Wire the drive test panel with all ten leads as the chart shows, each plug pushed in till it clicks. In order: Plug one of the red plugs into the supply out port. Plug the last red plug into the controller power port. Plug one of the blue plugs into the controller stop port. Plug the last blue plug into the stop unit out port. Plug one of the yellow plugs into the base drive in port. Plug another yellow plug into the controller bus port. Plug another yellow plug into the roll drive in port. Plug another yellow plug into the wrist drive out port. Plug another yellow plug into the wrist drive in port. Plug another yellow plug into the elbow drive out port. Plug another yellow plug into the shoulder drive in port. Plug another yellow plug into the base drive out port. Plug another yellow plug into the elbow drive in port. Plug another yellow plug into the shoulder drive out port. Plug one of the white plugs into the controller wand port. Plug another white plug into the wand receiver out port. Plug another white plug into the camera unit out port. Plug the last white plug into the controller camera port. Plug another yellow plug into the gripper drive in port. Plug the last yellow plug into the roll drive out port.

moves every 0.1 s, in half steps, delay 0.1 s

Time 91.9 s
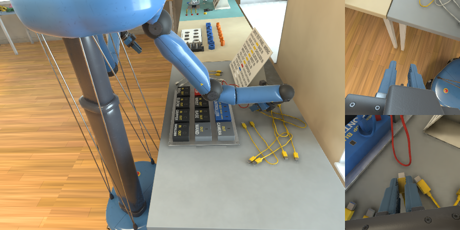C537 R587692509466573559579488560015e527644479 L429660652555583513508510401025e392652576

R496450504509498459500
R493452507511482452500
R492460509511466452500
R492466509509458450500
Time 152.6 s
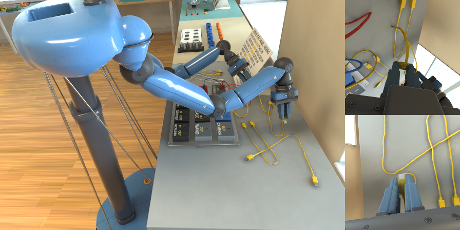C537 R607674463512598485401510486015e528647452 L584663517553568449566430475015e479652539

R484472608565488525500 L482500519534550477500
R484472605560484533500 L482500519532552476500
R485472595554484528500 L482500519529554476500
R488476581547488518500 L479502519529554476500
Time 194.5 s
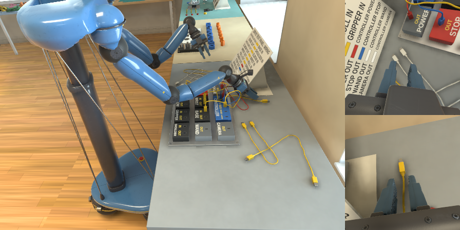C537 R598692532574567495493500400024e482661503 L539660603541580456409539487025e455659605

hold
R506500500
R517504500
R537510497501498499500
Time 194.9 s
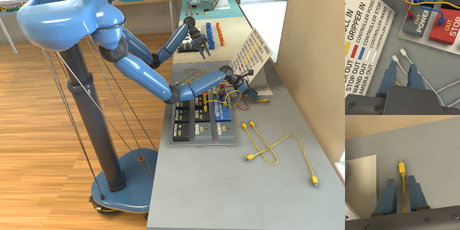C537 R599692532574567495493500400024e483660503 L539660603541580456409539487025e455659605

R551516497501496499500
R548522497
R540524497500498500500
R524520498
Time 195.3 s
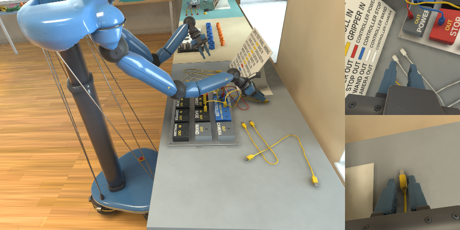C537 R610696531574567497495500400024e490654504 L539660603541580456409539487025e455659605

R508514500
R500508500
hold
R500500500
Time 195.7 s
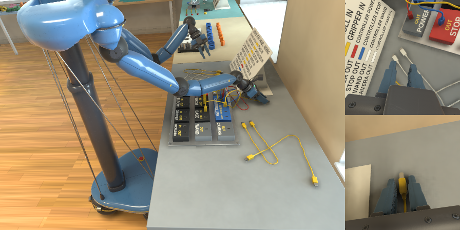C537 R612699531574567497496500400024e494651505 L539660603541580456409539487025e455659605

R500500500500500500475
hold
hold
hold
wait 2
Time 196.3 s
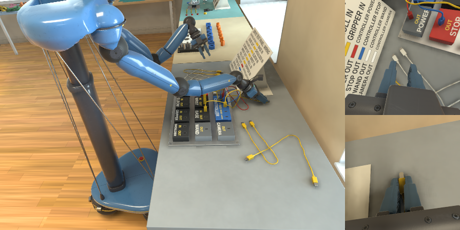C537 R612699531574567497496500400012e494651505 L539660603541580456409539487025e455659605

hold
hold
R500480500
R500458500
R496438499
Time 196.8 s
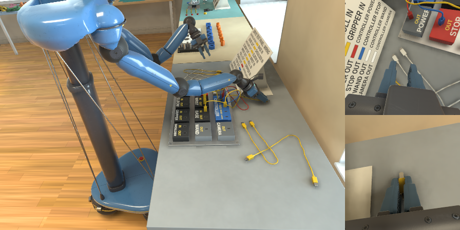C537 R612696531574567497496500400012e494651505 L539660603541580456409539487025e455659605

R491424497
R486412495
R479402493
R469396492506506500500
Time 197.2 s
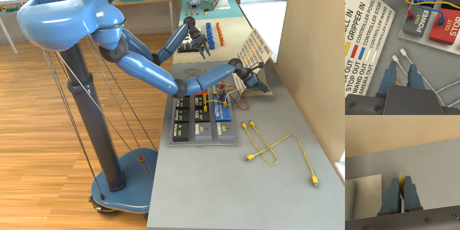C537 R609679530574567497496500400012e492653504 L539660603541580456409539487025e455659605

R457398492514514500500
R445418494528526500500
R435440495538536501500
R433468496544540501500
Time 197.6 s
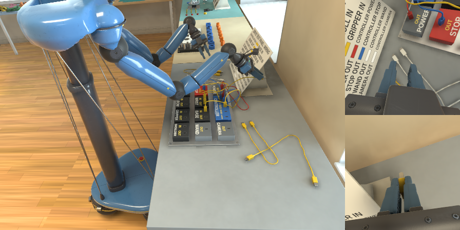C537 R599659529574567497482516403012e489655504 L539660603541580456409539487025e455659605

R435490498548544499500
R436500499548546499500
R436502499548546499500
R436502499550546501500
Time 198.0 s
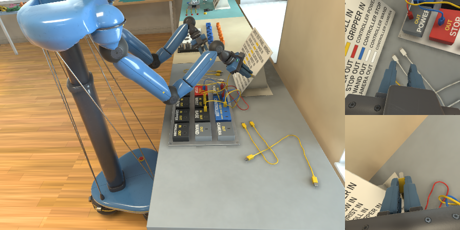C537 R584656529574567497453548426012e482661503 L539660603541580456409539487025e455659605

R435502501550546501500
R436502499548548499500
R436502499548548499500
R438502501550548501500
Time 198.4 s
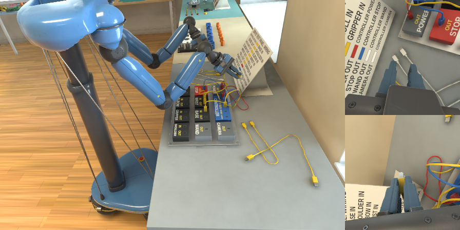C537 R570656529573568496435569469012e473666502 L539660603541580456409539487025e455659605

R436502499550548501500
R436504499549548498500
R436502499549548498500
R436500499550546501500
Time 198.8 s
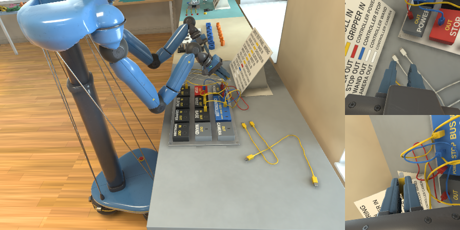C537 R555657529573568496434572521012e464671501 L539660603541580456409539487025e455659605

R436502499550546501500
R436502499550548501500
R438502501548548499500
R438502501548548499500
